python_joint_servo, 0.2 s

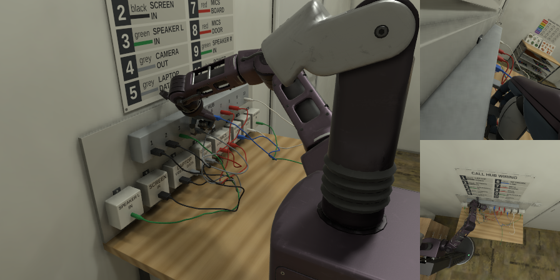R joints -45 142 23 77 -87 77 -52, 552 -432 1053, 24 -6 -97, -20 -98 1, 2, tips 8 29 89, 15 49 93, 6 37 53, -9 36 47, -18 35 43. Torso joints 626. Base. Camera 20 311 1422, 51 -77 -40, -85 -53 -5
arm.servo_j([-0.790, 2.480, 0.398, 1.339, -1.518, 1.343, -0.901])
arm.gripper.move(0.002)
arm.move_thumb(0.008, 0.029, 0.089)
arm.move_index(0.015, 0.049, 0.093)
arm.move_middle(0.006, 0.037, 0.053)
arm.move_ring(-0.009, 0.036, 0.047)
arm.move_little(-0.018, 0.035, 0.043)
torso.move(0.626)
base.move(0.000, 0.000, 0.000)

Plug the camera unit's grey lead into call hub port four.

arm.servo_j([-0.713, 2.404, 0.392, 1.436, -1.529, 1.307, -0.965])
arm.gripper.move(0.000)
arm.move_thumb(0.019, 0.050, 0.075)
arm.move_index(0.022, 0.022, 0.072)
base.move(0.000, 0.000, 0.001)
